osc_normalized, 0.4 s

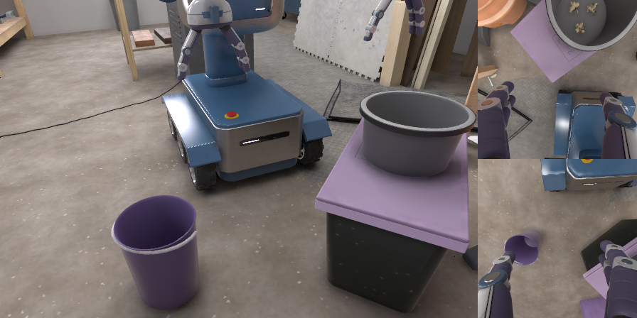R 467 -206 502, 0 0 -100, 0 100 0, 126, tips 0 -75 146, 12 74 147, -12 74 147. L 487 266 535, 0 0 -100, 0 -100 0, 126, tips 0 75 145, 12 -74 147, -12 -74 147. Camera 1184 -402 712, -81 28 -52, 35 94 -4

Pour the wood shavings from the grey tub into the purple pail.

[0.060, 0.060, -0.007, 0.038, -0.004, -0.001, -0.71, 0.000, 0.075, 0.000, 0.000, -0.075, 0.000, 0.000, -0.075, 0.000, -0.002, -0.003, -0.004, 0.000, 0.000, 0.000, -1.00, 0.000, 0.000, 0.000, 0.000, 0.000, 0.000, 0.000, 0.000, 0.000]
